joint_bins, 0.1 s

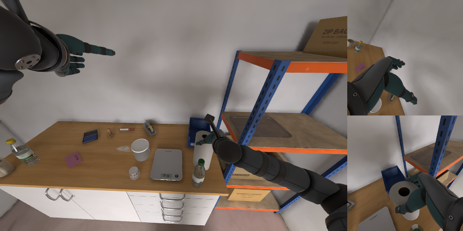R joints 59 54 -62 124 -157 88 -48, 519 -180 225, 57 38 -73, 55 -83 0, 79, tips 14 2 126, 21 99 126, 4 94 126, -12 95 122, -28 96 106. L joints 104 45 -53 113 39 -104 142, 519 189 580, 90 -38 -22, -37 -92 9, 96, tips 15 12 123, 21 -106 124, 4 -106 125, -13 -107 122, -28 -104 102. Torso joints 727. Camera 144 -6 617, 83 -6 -56, -7 -100 0

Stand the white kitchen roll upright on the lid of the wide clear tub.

128 128 128 128 128 128 128 171 128 128 128 128 128 128 128 128 128 128 129 128 128 128 128 128 128 128 128 128 128 128 255 128 128 128 128 128 128 128 128 128 128 128 128 128 128 128 128
